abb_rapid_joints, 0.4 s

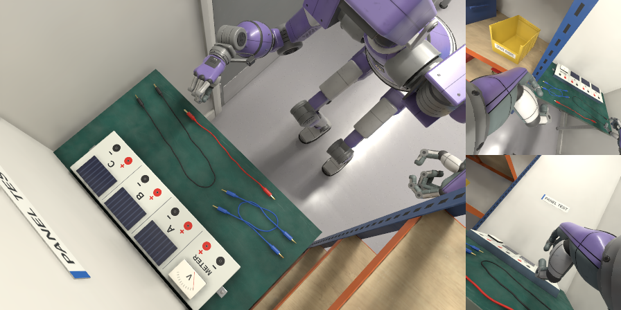R joints 40 17 15 127 57 -49 -25, 561 -204 133, 74 34 -57, 52 24 82, 11, tips 18 29 107, 18 65 107, 6 44 74, -10 40 66. L joints 120 123 -38 137 127 -69 88, 316 282 323, 31 -77 -56, -77 -55 34, 11, tips 17 -29 106, 18 -65 107, 6 -43 74, -10 -40 66. Torso joints 301. Base. Camera 748 225 1123, -17 -24 -96, -80 59 -1
T_ROB_R: MoveAbsJ [40.1,17.1,14.8,126.6,57.4,-48.7,-24.9], vmax, fine, tool0;
T_ROB_R: g_MoveTo 10.6;
T_ROB_R: Set_thumb [17.7,28.8,106.6];
T_ROB_R: Set_index [17.8,65.3,107.2];
T_ROB_R: Set_middle [6.1,43.7,74.1];
T_ROB_R: Set_ring [-10.1,39.9,65.9];
T_ROB_L: MoveAbsJ [119.5,122.6,-38.5,136.5,127.0,-68.6,88.3], vmax, fine, tool0;
T_ROB_L: g_MoveTo 10.5;
T_ROB_L: Set_thumb [17.3,-28.6,106.0];
T_ROB_L: Set_index [17.5,-64.9,107.4];
T_ROB_L: Set_middle [6.1,-43.4,74.5];
T_ROB_L: Set_ring [-10.1,-40.2,66.1];
Set_torso [301.4];
Set_base [0.0,0.0,0.0];

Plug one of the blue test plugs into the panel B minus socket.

T_ROB_R: MoveAbsJ [40.2,17.0,14.7,126.8,57.2,-48.8,-24.8], vmax, fine, tool0;
T_ROB_R: Set_thumb [17.1,28.2,106.1];
T_ROB_R: Set_index [17.6,65.4,107.2];
T_ROB_R: Set_middle [6.0,44.3,74.2];
T_ROB_R: Set_ring [-10.1,39.9,66.0];
T_ROB_L: MoveAbsJ [119.7,122.7,-38.8,136.4,127.0,-68.7,87.9], vmax, fine, tool0;
T_ROB_L: g_MoveTo 10.2;
T_ROB_L: Set_thumb [17.2,-28.4,106.1];
T_ROB_L: Set_index [17.1,-64.9,107.3];
T_ROB_L: Set_middle [6.0,-43.6,74.8];
T_ROB_L: Set_ring [-9.9,-40.3,66.8];
Set_base [14.4,-55.2,4.9];
